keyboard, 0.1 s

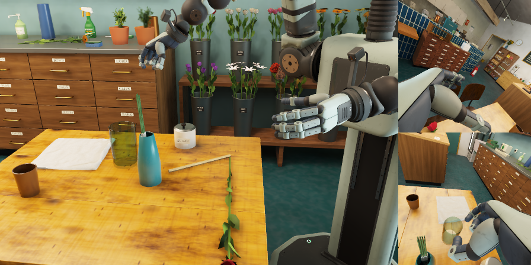R -144 217 951, -31 86 -41, -72 7 69, 20, tips 13 16 90, 14 62 92, 5 36 63, -8 34 55. L 147 211 589, -92 14 35, 35 -4 94, 81, tips 13 10 103, 18 -89 104, 3 -89 105, -11 -90 102. Camera 1232, -1 39 92, 100 2 0

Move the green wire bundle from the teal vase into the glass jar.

R> a2 f5 s8 q4 j1
